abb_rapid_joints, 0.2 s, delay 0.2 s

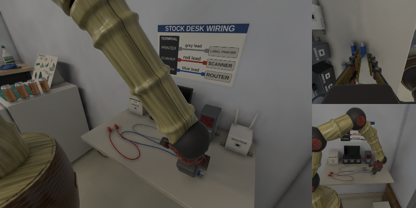R joints 35 18 40 88 54 33 -21, 594 -249 45, 41 25 -88, -76 -44 -48, 20. Torso joints 233. Base. Camera 312 -476 483, 43 77 -47, 87 -49 1
MoveAbsJ [35.4,18.0,39.9,88.1,53.6,33.3,-21.4], vmax, fine, tool0;
g_MoveTo 19.6;
Set_torso [233.0];
Set_base [0.0,0.0,0.0];

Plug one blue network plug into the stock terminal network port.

MoveAbsJ [35.0,18.3,41.1,87.6,55.6,32.1,-23.0], vmax, fine, tool0;
